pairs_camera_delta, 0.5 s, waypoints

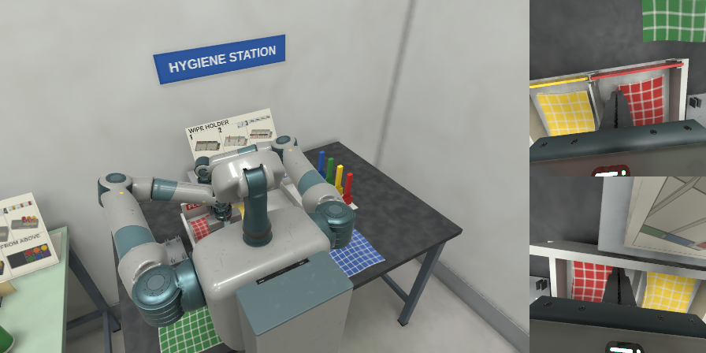R -241 169 1390, 3 80 60, 89 -29 34, 2. L -149 278 1241, 3 80 60, -90 29 -34, 2. Base. Camera 982, -4 -80 -60

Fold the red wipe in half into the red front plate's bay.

R: position x=+4 y=+2 z=+4 rotation rx=+0.0 ry=+0.2 rz=-0.1 grip=-1 | L: position x=+4 y=+0 z=+4 rotation rx=+0.2 ry=+0.1 rz=-0.1 grip=-2 | base forward=+0 left=+0 turn_left=+0.0
